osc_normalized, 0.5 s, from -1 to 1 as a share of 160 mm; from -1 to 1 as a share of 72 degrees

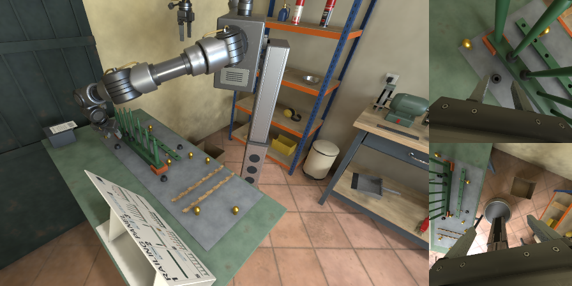R 361 -139 506, 0 0 -100, 0 -100 0, 110. L 611 289 93, 6 -44 -89, -99 -15 1, 47. Base. Camera -37 1026 710, 14 -79 -60, -98 -21 6

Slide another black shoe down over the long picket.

[0.000, 0.000, 0.000, 0.000, 0.000, 0.000, -1.00, 0.019, -0.010, -0.103, 0.000, -0.003, 0.035, 0.14, 0.000, 0.000, 0.000]
